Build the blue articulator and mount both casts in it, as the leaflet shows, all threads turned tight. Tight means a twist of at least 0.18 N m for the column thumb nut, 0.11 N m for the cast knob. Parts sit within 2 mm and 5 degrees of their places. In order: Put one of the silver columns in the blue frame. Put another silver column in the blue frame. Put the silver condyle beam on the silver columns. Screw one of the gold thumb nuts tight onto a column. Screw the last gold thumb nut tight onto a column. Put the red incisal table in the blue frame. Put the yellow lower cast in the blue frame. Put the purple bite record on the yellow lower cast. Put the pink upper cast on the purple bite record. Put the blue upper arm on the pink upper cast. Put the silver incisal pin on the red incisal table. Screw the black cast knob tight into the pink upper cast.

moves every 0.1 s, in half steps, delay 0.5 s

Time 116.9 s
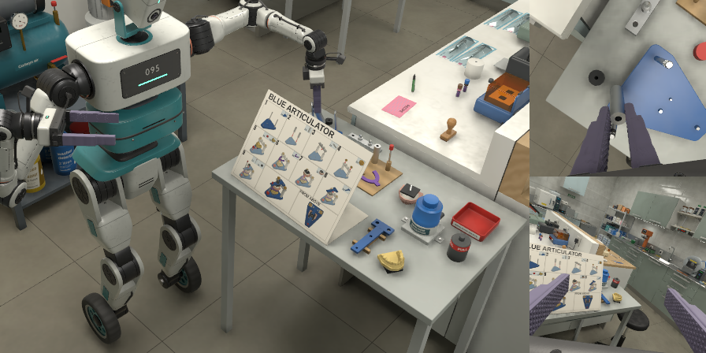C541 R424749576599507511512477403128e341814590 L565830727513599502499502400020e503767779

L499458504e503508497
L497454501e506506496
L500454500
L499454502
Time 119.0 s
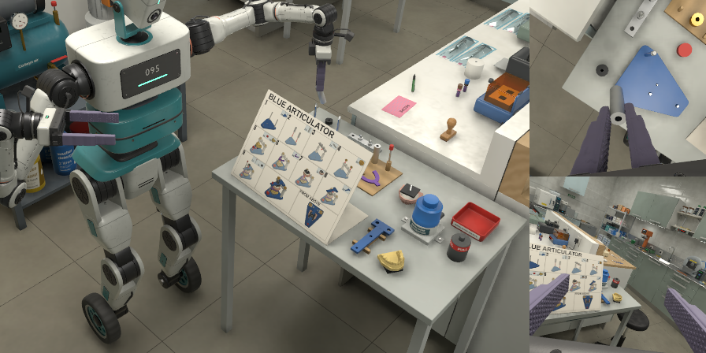C541 R424749576599507511512477403128e341814590 L565809727501600501499501400020e511764774

L500508500501500509500
L500512500
L500516500
L499516502
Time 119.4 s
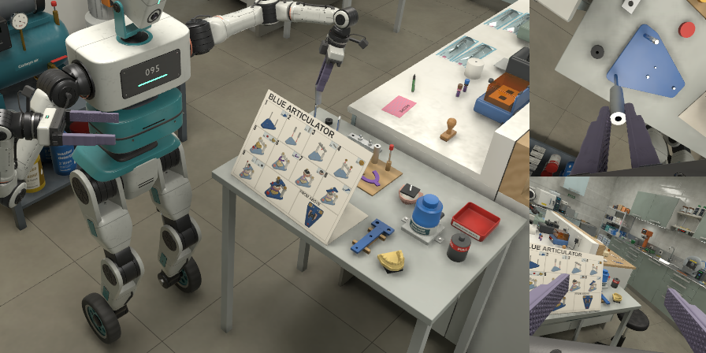C541 R424749576599507511512477403128e341814590 L564809727476597500499500400020e519759767

L500514500
L500508500
hold
hold
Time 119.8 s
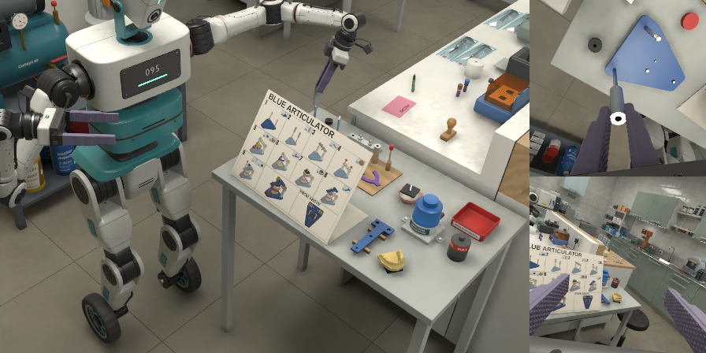C541 R424749576599507511512477403128e341814590 L564810727468595500499500400020e521758765

L500516500
L500534500
L500542500
L500540500
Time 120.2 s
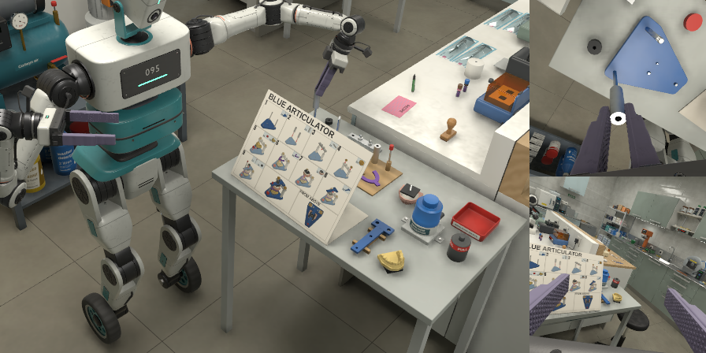C541 R424749576599507511512477403128e341814590 L564813727468595500499500400020e521758765

L500540500
L500540500
L500538500
L500534500
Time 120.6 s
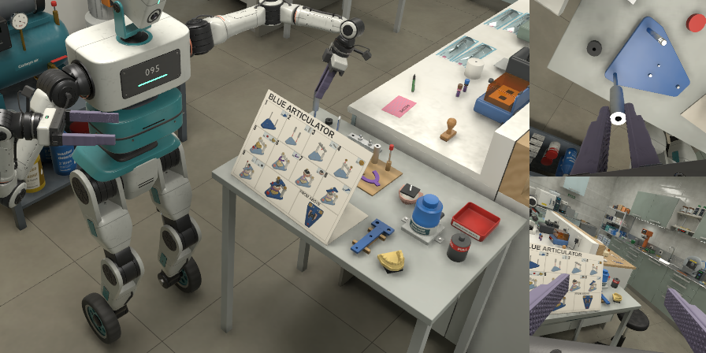C541 R424749576599507511512477403128e341814590 L564817727468595500499500400020e521758765

L500524500
L500516500
hold
L500502500
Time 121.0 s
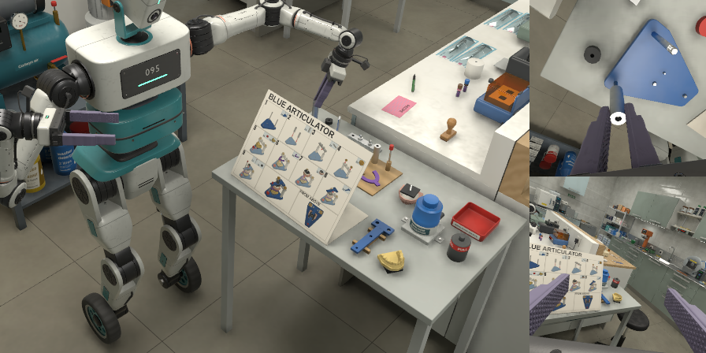C541 R424749576599507511512477403128e341814590 L564826727468595500499500400020e520759766

hold
hold
L500502500500500500517
hold
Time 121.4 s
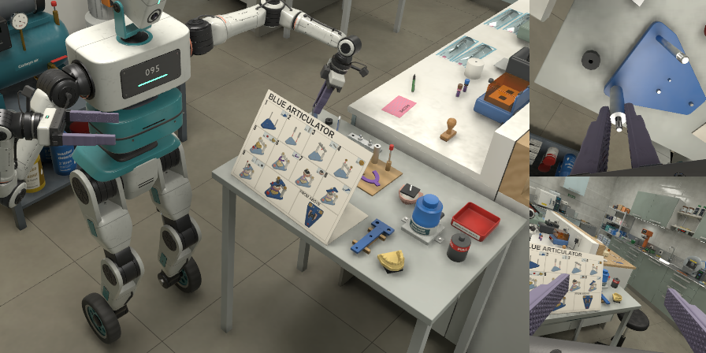C541 R424749576599507511512477403128e341814590 L564832727468595500499500400020e521759765

hold
hold
hold
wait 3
L500478500
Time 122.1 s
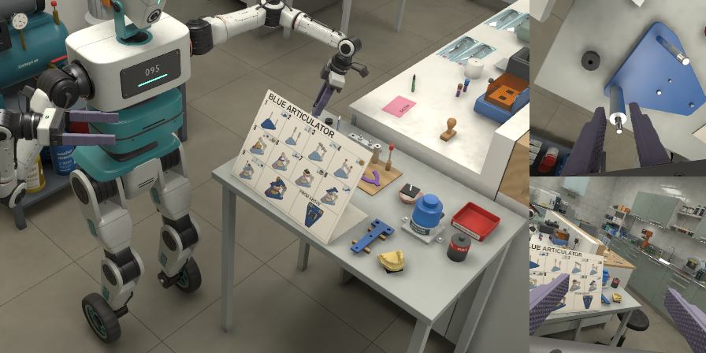C541 R424749576599507511512477403128e341814590 L564832727468595500499500400037e521759765

L500456500
L504444495498500499500
L510444489499502496500
L535456468498504487500
L558472444495506477500
L569486431494508470500
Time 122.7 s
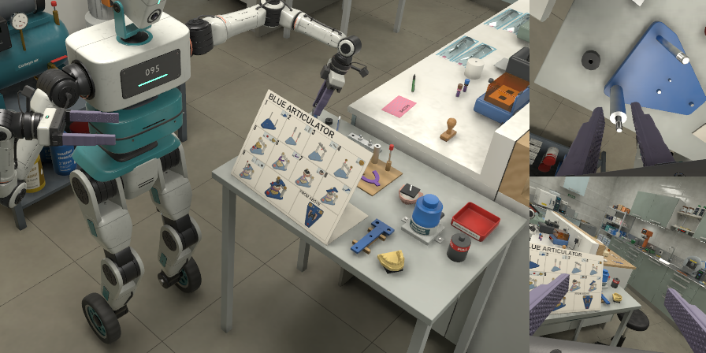C541 R424749576599507511512477403128e341814590 L564830727468595500499500400037e521759765

L572496428495510466500
L575502427495510466500
Re500498500 L577506428495510466500e522484468
L577506428495510466500
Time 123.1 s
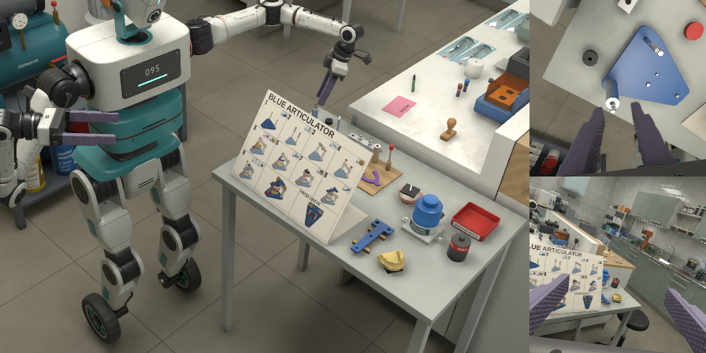C541 R424749576599507511512477403128e341814590 L567819724473596499498499400037e522758764

L577506428495510466500
L574514429497508467500
L574516429498508465500
L568520435499508468500
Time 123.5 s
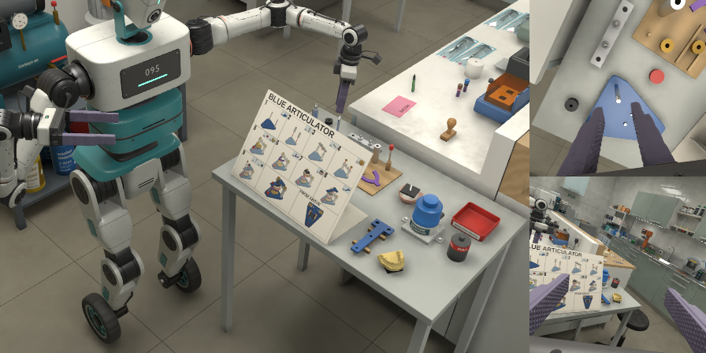C541 R424749576599507511512477403128e341814590 L583817708496600496490496401037e527756758

L556526445499508474500
L539530463498506482500
L521530482500502489500e505500485
L508518494
